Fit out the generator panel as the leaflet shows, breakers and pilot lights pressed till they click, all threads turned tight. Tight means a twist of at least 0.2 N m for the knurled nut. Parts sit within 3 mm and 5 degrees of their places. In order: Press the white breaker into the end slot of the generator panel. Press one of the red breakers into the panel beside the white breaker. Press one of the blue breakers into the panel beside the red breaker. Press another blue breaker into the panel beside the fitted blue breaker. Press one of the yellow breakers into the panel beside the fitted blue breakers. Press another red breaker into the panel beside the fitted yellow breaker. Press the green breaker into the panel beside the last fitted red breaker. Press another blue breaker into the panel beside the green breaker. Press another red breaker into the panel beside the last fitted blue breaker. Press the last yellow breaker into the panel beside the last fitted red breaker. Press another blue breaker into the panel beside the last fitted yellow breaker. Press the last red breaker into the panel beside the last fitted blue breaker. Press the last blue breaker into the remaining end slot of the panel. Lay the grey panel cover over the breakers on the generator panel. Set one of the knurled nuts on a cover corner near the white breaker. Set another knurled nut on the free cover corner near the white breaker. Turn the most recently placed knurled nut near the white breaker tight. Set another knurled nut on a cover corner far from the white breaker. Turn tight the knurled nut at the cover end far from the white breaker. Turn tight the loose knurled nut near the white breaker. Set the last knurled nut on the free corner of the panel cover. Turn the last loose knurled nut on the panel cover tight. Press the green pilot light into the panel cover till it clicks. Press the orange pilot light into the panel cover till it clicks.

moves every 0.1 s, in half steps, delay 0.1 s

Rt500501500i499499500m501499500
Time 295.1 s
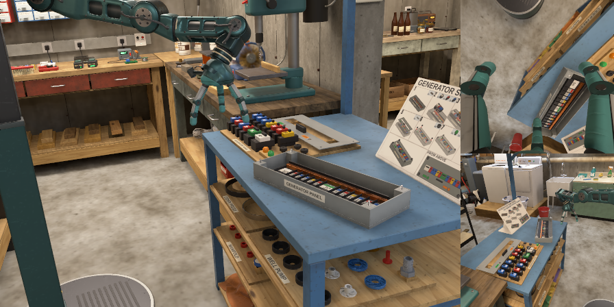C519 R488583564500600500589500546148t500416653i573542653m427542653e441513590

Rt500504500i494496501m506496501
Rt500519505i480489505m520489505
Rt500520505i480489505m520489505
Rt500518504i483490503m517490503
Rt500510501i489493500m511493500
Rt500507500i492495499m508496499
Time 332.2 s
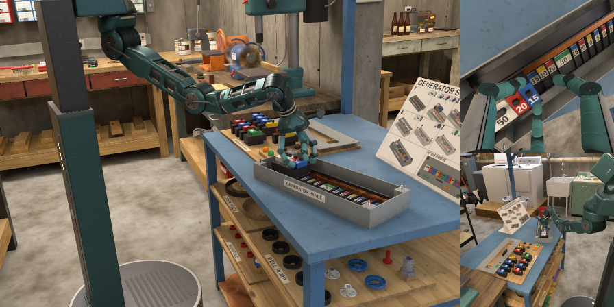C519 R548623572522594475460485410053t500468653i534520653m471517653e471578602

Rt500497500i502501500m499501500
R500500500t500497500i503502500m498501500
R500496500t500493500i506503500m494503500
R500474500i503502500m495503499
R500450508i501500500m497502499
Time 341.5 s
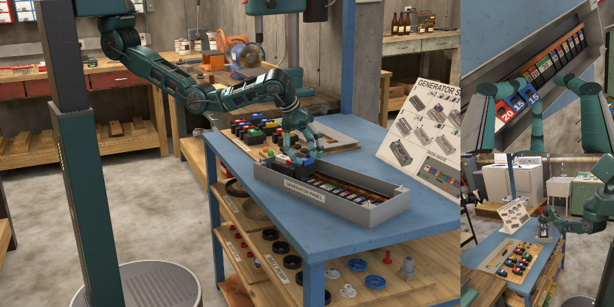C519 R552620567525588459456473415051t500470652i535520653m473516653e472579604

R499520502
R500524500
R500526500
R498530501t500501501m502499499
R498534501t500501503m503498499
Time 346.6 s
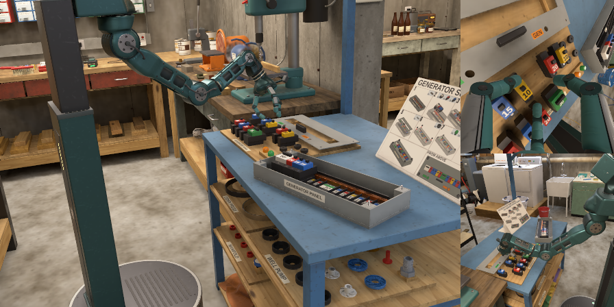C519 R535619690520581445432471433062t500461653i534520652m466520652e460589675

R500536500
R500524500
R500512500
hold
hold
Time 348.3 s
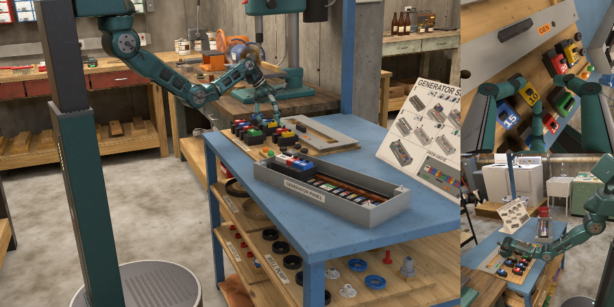C519 R535624690520581445432471432051t500470653i534520652m473515654e459591674

R500440500
R502398501
R500376492
R508388454500498500500
R515422410500496500500
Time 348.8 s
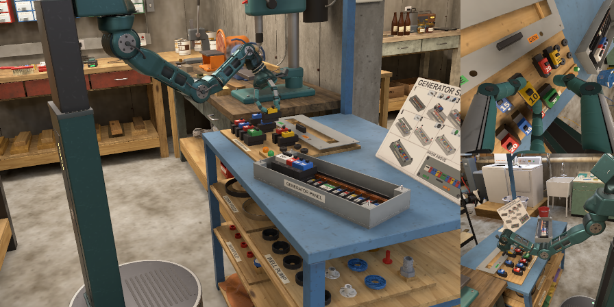C519 R535603688521581445433471432051t500470653i534520652m473516654e465584675

R520460374500494500500
R523486358499494502500
R524500355499492502500
R524500355500490500500
R523500356500490500500
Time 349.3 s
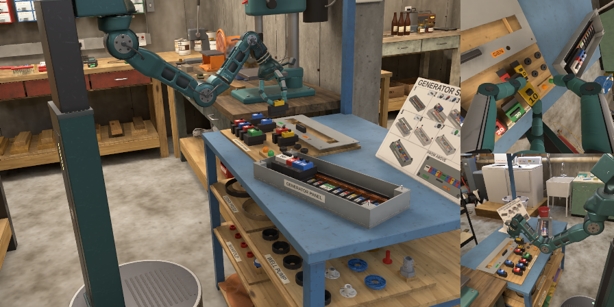C519 R541596655524581447437471428051t500470653i534520652m473516654e470589655

R523498356500490500500
R523498356499490502500
R523500356498490499500
R523500356498488499500
R523500356500488500500
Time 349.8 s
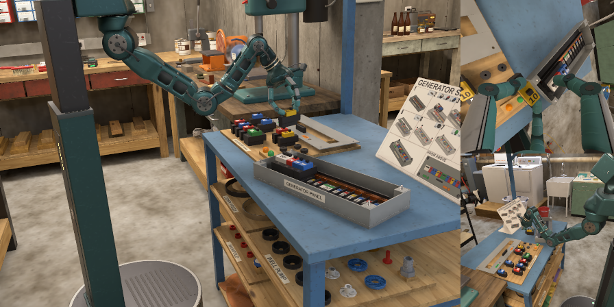C519 R547596617529581449445471422051t500470653i534520652m473516654e472588632

R523496356500490500500
R523498356500490500500
R523500356500490500500
R523502358501492498500
R520520366501492498500
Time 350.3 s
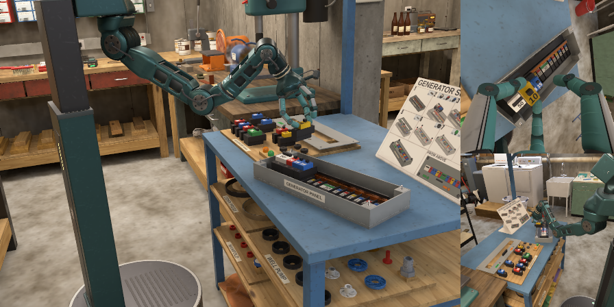C519 R554596580533581452453471417051t500470653i534520652m473516654e474578610

R516544386500494500500
R511572430
R505588476498498499500
R501580502
R500554506
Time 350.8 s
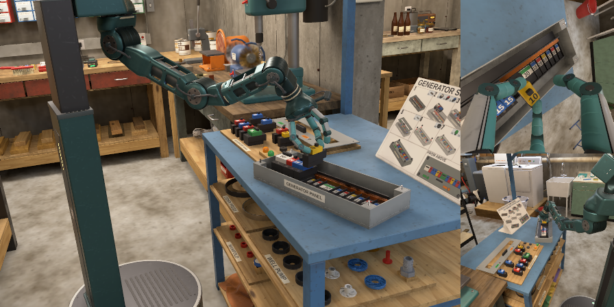C519 R557612559535582454456471415051t500470653i534520652m473516654e472576602

R499526504
hold
R499500502
hold
hold
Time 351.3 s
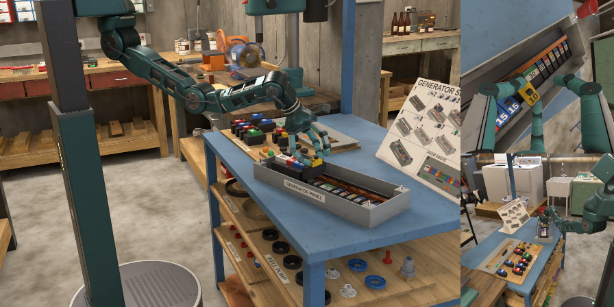C519 R557617560535581453456471415051t500470653i534520652m473516654e471578602

hold
R495506511498500501500
R490512520495500503500
R490516518
R496518507
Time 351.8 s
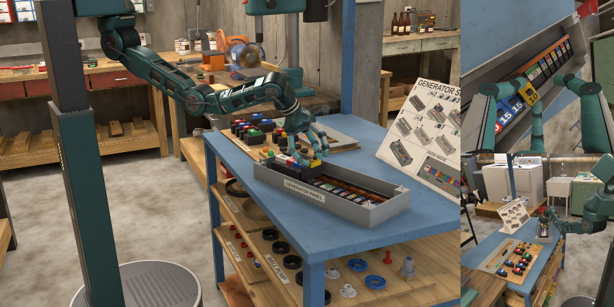C519 R555619563534581452456468416051t500470653i534520652m473516654e470581605

R500522500
R500526500
R500524500
R499528504
R499534504t500501500m503498498
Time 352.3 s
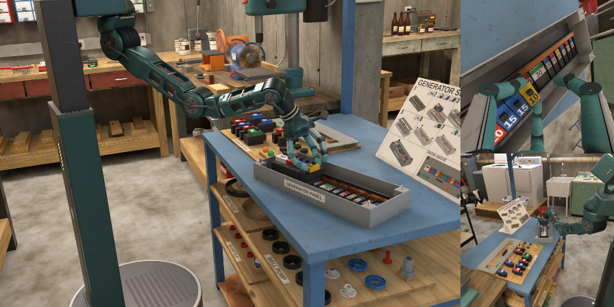C519 R555622563535580451456468416050t500470652i534520652m473516653e470582605

R499536502m505497497
R499524502m507496497
R498510501m510494497
R499500502t500501501m512493497
R499492502t500501501m514492497
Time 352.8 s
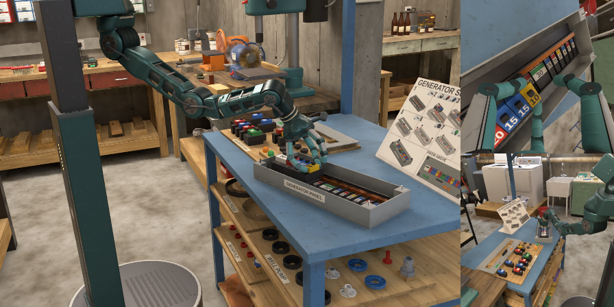C519 R555623563535580452456468416051t500470652i534520652m472516652e469582605

R499492502
Rt500502499m503498499
Rt500504497m505497498
Rt500506496m507496496
Rt500505497m506496497
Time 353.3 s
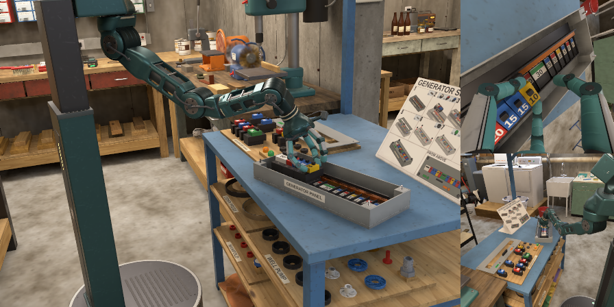C519 R555623563534581452456468416052t500469652i534520652m472516654e470582605

Rt500501500m502499499
Rt500499502m500500501
Rt500498502i501501500m499500501
Rt500497501i502501500m499501500
Rt500497500i503502500m499501500
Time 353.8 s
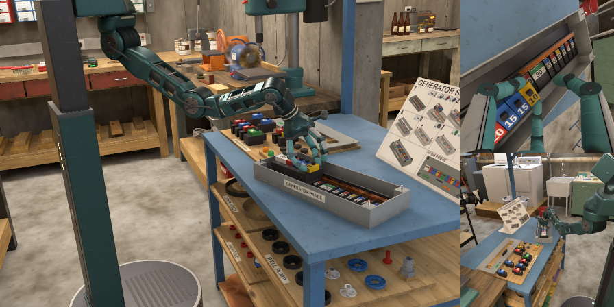C519 R555622563535580452456468416056t500467654i535520652m469518654e470582605

R500498500t500493499i506503500m495503499
R499476502t500493499i504502500
R495452509t500496499i501501500m497502499
R485442543500502500500i498499500
R470450583500504500500i497498500m501500499
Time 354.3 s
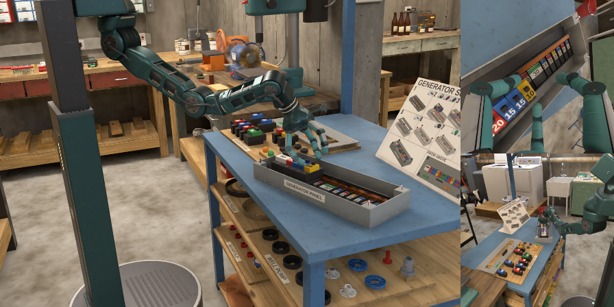C519 R554614566534580452456468416067t500460652i539522652m465520653e470583607

R459470613500506500500i496498500
R453488626500508500500i496498500
R452500630502508501500
R452502630502508501500
R454502630499510502500
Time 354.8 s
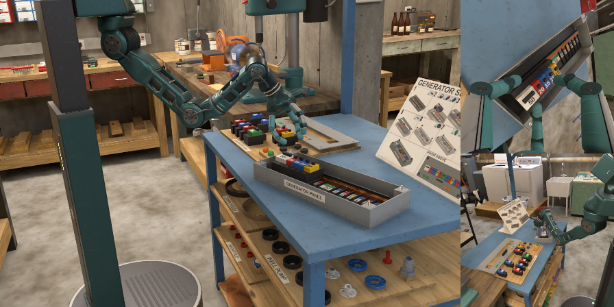C519 R543610598532580450451470419062t500460652i534520653m466520652e463597624

R454500630499510502500
R451500631502510501500
R451500631502510501500
R452500630500510500500
R454500628500510500500
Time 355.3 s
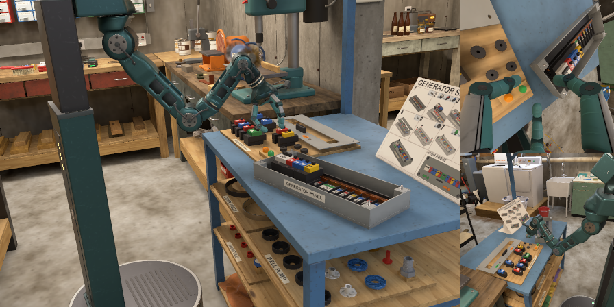C519 R530610631528581448444470423062t500460652i534520653m466520652e457603643

R454500628502510501500
R454498628502510501500
R454498630500510500500
R454500630500510500500
R452500628500508500500
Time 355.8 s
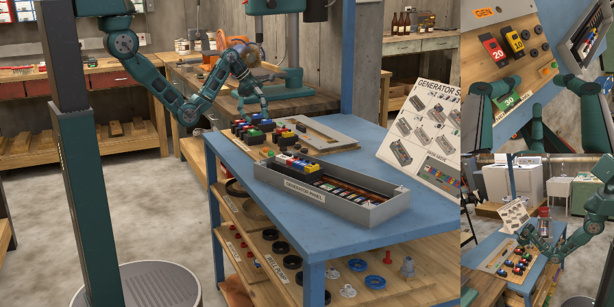C519 R518609665523581446437470428062t500460652i534520653m466520652e451603661

R452500628502508501500
R455498626502508499500
R456500622501506498500
R461508607500504500500
R467516588
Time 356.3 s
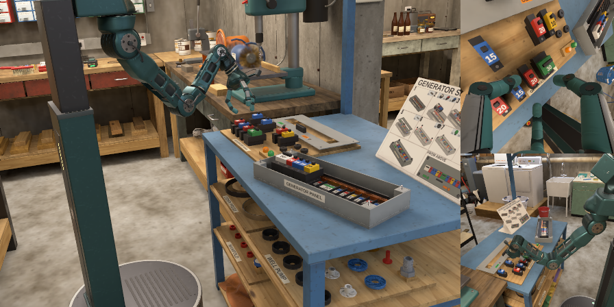C519 R506610697520581444432471433062t500460652i534520653m466520652e446598679

R479524556502502501500
R489526530
R497518510
hold
R500500500
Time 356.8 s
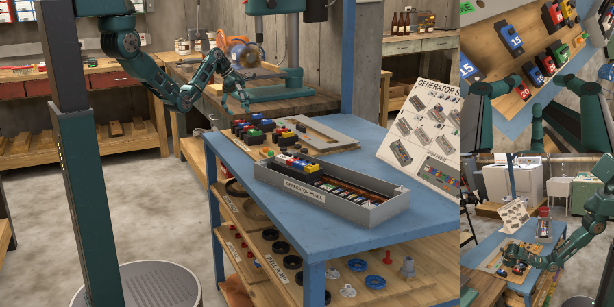C519 R503614705520581445432471433062t500460652i534520653m466520652e443597682

R500500500
R500502500
R501512498500502500500
R501524498
R501536498
R500542500
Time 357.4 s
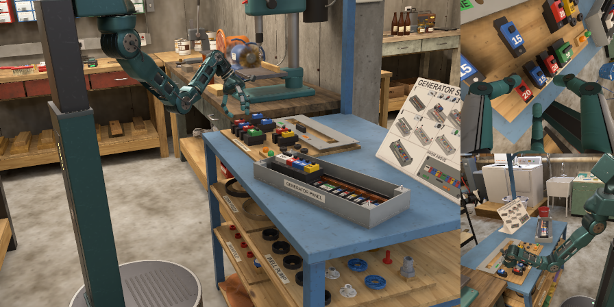C519 R503619705519581445431471434062t500460652i534520653m466520652e442599681

R498536499
R500524500
R500512500
hold
hold
